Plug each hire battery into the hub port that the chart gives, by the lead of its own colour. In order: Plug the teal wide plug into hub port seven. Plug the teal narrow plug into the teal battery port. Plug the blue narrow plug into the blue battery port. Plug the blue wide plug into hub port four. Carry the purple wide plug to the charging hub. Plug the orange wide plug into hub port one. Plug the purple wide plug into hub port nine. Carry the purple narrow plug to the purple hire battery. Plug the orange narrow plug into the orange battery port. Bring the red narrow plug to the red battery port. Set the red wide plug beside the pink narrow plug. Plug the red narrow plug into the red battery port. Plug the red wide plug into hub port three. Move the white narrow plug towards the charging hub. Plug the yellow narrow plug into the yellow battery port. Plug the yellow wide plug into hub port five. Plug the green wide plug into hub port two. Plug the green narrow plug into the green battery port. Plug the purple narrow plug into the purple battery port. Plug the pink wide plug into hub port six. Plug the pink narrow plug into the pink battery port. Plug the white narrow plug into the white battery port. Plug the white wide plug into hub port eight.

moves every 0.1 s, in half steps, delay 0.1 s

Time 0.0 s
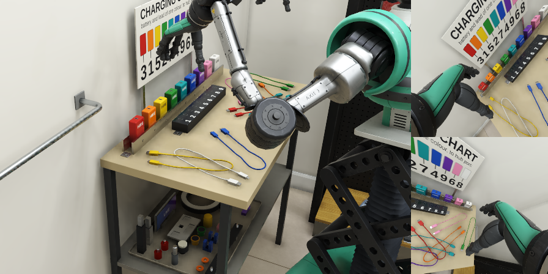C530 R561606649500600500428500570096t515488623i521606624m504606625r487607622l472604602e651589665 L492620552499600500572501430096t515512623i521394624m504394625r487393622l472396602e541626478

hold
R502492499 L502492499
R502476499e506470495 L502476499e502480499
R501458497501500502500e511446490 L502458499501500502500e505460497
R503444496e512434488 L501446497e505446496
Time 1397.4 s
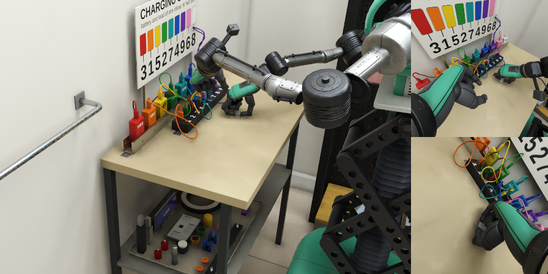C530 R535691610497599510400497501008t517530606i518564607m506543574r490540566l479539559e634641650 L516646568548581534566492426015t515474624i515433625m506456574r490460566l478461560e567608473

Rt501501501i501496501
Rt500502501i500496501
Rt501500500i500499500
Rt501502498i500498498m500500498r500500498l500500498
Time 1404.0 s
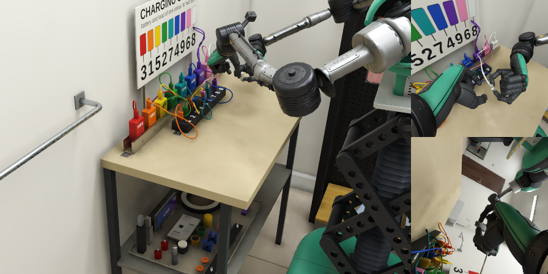C530 R536656611427518434566491425005t517533607i519559608m507545562r490543556l478542551e627612674 L528649606543586528566492425015t515474624i515433625m506456574r490460566l478461560e557614496

L517510508512498497500
L512506508
L510500509
L510498509
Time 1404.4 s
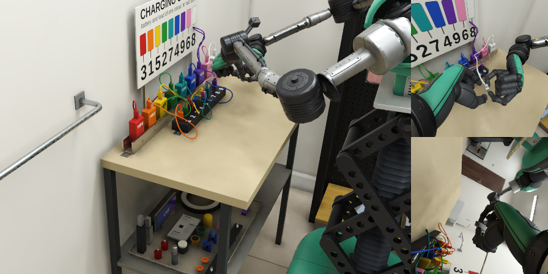C530 R536656611427518434566491425005t517533607i519559608m507545562r490543556l478542551e627612674 L531652608544583535567496426015t515474624i515433625m506456574r490460566l478461560e559617495

L508496508
L508496508
L508496508
L507496506
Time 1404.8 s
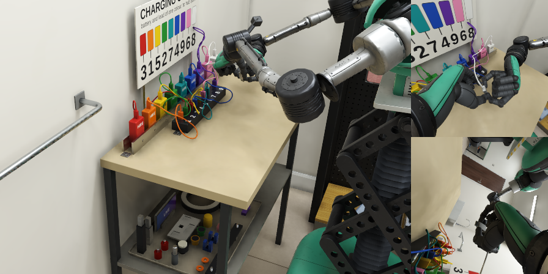C530 R536656611427518434566491425005t517533607i519559608m507545562r490543556l478542551e627612674 L533651610544583535567496426015t515474624i515433625m506456574r490460566l478461560e559617496

L506498504
hold
hold
L500498500
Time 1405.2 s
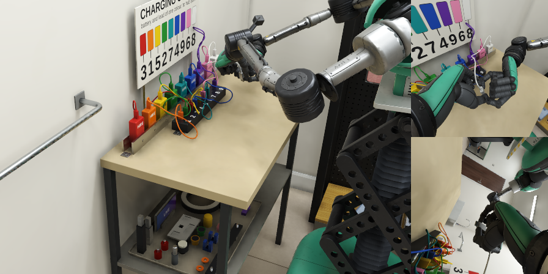C530 R536656611427518434566491425005t517533607i519559608m507545562r490543556l478542551e627612674 L534651611544583535567496426015t515474624i515433625m506456574r490460566l478461560e559617496

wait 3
L500500500506498504500t499495500i500505500
L501502497509496507500
L501502497507498506500t500495500i501505500
Lt500496500i500505500
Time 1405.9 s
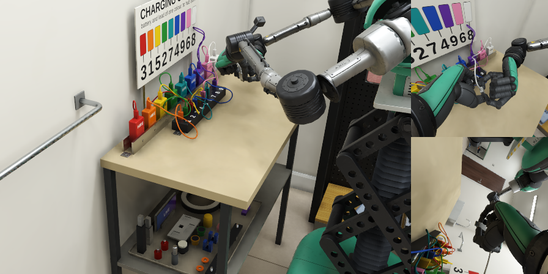C530 R536656611427518434566491425005t517533607i519559608m507545562r490543556l478542551e627612674 L534651611541583539568500427010t515471624i515436625m506456574r490460566l478461560e560618495

Lt500496500i500505500
Lt500501500i500505500
Lt500498499i500502499
Lt501492498i501508498m500500499r500500499l501500499
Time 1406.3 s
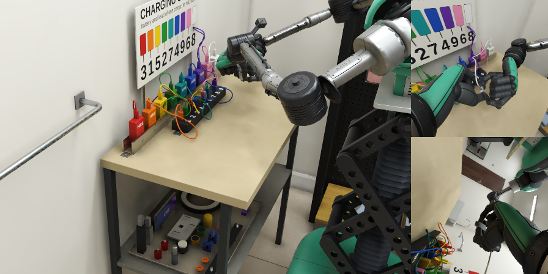C530 R536656611427518434566491425005t517533607i519559608m507545562r490543556l478542551e627612674 L534651611540583539568502427005t515469625i515440626m506456574r490460566l478461560e560618494

Lt501486496i502512495m500500497r500500497l501500497
Lt502484496i503515495
Lm500500497r500500497l501500497
Lt501484495i502514495m500500497r500500497l501500498
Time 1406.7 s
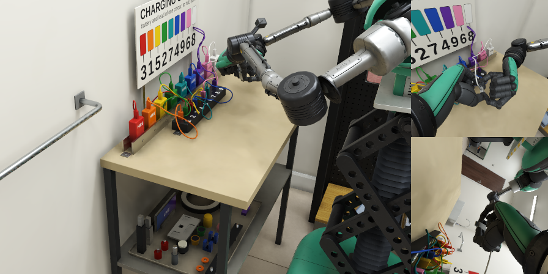C530 R536656611427518434566491425005t517533607i519559608m507545562r490543556l478542551e627612674 L534651611540583539568502427003t515468624i516442625m506456572r490460564l479461557e560618494

Lm500500497r500500497l500500498
Lm500500497r500500497l500500498
hold
Lm500500497r500499497l500499498
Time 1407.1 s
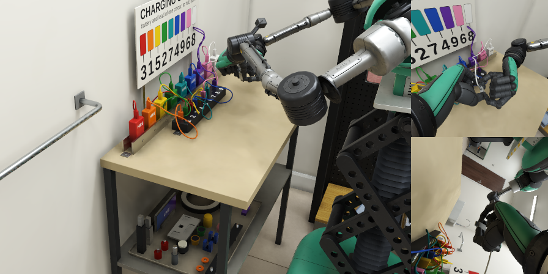C530 R536656611427518434566491425005t517533607i519559608m507545562r490543556l478542551e627612674 L534651611540583539568502427003t515467624i516442625m507456568r490460560l479461554e560618494

hold
Lm500500497r500499498l500499498
hold
Lm500499497r499499498l500499499
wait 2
Rt501502499i500497498 Lr500498499
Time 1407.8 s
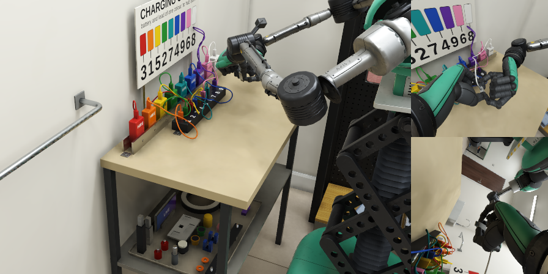C530 R536656611427518434566491425005t517533607i519559608m507545562r490543556l478542551e627612674 L534651611540583539568502427004t515467624i516442625m507455563r490458556l478459551e560618494

Rt499500500i500499500
Rt500499500i500501500
Rt500498500i500502500
R500500500t500497500i500502500
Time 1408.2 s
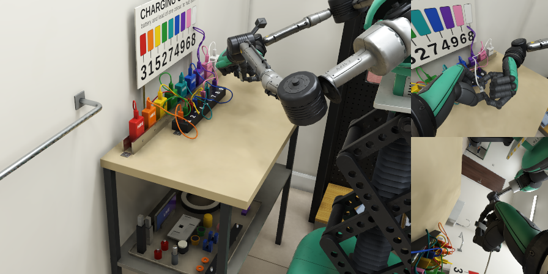C530 R536656611427518434566491425006t517532607i519560608m507545562r490543556l478542551e627612674 L534651611540583539568502427004t515467624i516441625m507455563r490457556l478458551e560618494

Rt500497500i500503500
Rt500495500i499506500m500499504r500498504l500499501
Rt500497500m500498507r500499504l501497503
Rt500499500m500498507r500498507l501498505
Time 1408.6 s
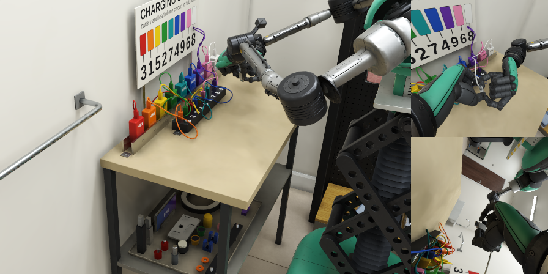C530 R536656611427518434566491425013t517527607i519565608m507545565r490542558l478541552e627612674 L534651611540583539568502427004t515467624i516441625m507455563r490457556l478458551e560618494

Ri499501500m500500507l500499503
Rm500500505r500500503l500500502
R502500499r500500502l500500502
Rr500500502
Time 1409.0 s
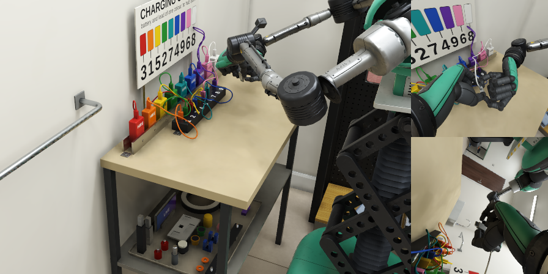C530 R536656611427518434566491425014t517527607i517567608m507543573r490541563l478539556e627612674 L534651611540583539568502427004t515467624i516441625m507455563r490457556l478458551e560618494

hold
R500500500m500500501r500500502l501500502
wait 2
R503498503l500500501
R507498506
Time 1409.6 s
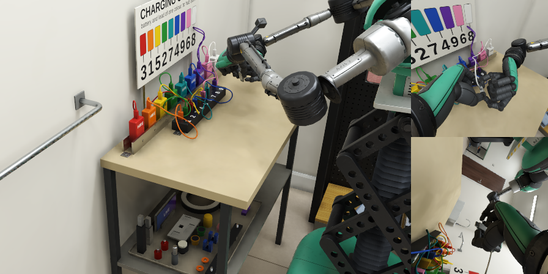C530 R536657611427518434566491425013t517527607i517567608m506543574r490541566l479539559e627613674 L534651611540583539568502427004t515467624i516441625m507455563r490457556l478458551e560618494

R511498510
R514498511
R520494515
R525490517
